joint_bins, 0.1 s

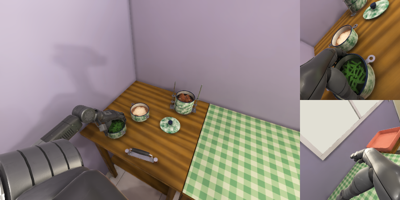R joints -3 37 67 140 72 -82 78, 320 -425 1224, 77 58 -26, 61 -79 5, 96, tips 15 -12 123, 21 106 124, 4 106 125, -13 107 122, -28 104 102. L joints -33 41 33 109 61 -53 -18, 301 491 821, 6 0 -100, -100 7 -6, 96, tips 17 17 120, 21 -110 121, 3 -109 124, -13 -107 121, -27 -100 105. Torso joints 341. Base. Head 38 42. Camera 60 52 1439, 58 46 -67, 62 -78 -1

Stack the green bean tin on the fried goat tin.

128 128 128 128 128 128 128 255 128 128 128 128 128 128 128 128 128 128 128 128 128 128 128 126 130 133 133 130 123 132 253 128 128 128 128 128 128 128 128 128 128 130 129 128 128 128 128 128 128 128 128 128
